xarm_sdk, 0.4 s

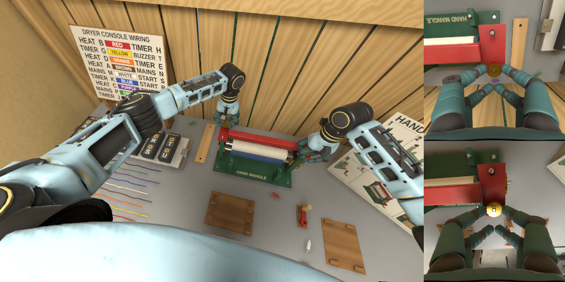R 478 -265 1018, 0 0 -100, -5 -100 0, 21, tips 18 -19 130, 19 19 130, -19 8 127, -19 -8 127. L 568 64 1019, 0 0 -100, 5 100 0, 21, tips 19 18 130, 19 -19 131, -19 -8 128, -19 8 127. Base. Camera 119 17 1550, 53 13 -84, 24 -97 0
right.set_servo_cartesian([478.2, -265.2, 1018.2, -179.9, 0.1, -2.9])
right.set_gripper_position(161)
right.move_thumb(18.3, -18.8, 130.2)
right.move_index(18.6, 18.5, 130.4)
right.move_middle(-18.6, 8.4, 126.9)
right.move_ring(-18.6, -8.4, 127.0)
left.set_servo_cartesian([568.1, 63.9, 1018.9, 180.0, -0.1, 177.1])
left.set_gripper_position(162)
left.move_thumb(19.3, 18.4, 130.4)
left.move_index(18.6, -19.1, 130.5)
left.move_middle(-18.6, -8.5, 127.6)
left.move_ring(-18.6, 7.7, 127.5)
base.move(0.0, 0.0, 0.0)

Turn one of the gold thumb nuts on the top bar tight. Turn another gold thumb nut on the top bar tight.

right.set_servo_cartesian([481.5, -275.4, 1018.2, -179.8, -0.2, 28.0])
right.set_gripper_position(206)
right.move_thumb(18.3, -21.8, 130.2)
right.move_index(18.6, 21.5, 130.4)
right.move_middle(-18.6, 11.4, 126.9)
right.move_ring(-18.6, -11.4, 127.0)
left.set_servo_cartesian([567.4, 73.2, 1018.1, 179.9, -0.4, 208.0])
left.set_gripper_position(217)
left.move_thumb(18.3, 21.4, 130.4)
left.move_index(18.6, -23.2, 130.5)
left.move_middle(-18.6, -11.5, 127.6)
left.move_ring(-18.6, 10.7, 127.5)
base.move(0.1, 0.0, 0.0)
